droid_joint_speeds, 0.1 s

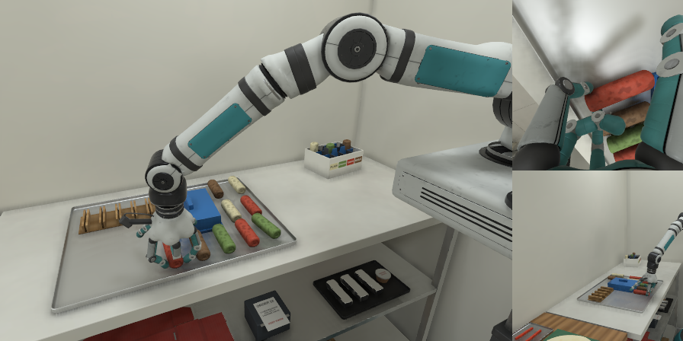R joints -63 70 60 -13 46 144, 414 610 887, 18 0 -98, 30 -95 6, 96, tips 0 -25 147, 111 -36 130, 69 95 129, -15 21 147, 20 6 93. Torso joints 809. Base. Camera -224 679 1375, 84 -38 -39, -41 -91 0

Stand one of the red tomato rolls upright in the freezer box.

[0.00, 0.00, 0.00, 0.00, 0.00, 0.00, 0.49, 0.000, 0.000, 0.000, 0.000, 0.000, 0.000, 0.000, 0.000, 0.000, 0.012, -0.013, -0.009, 0.000, 0.000, 0.000, 0.000, 0.000, 0.000, 0.00]
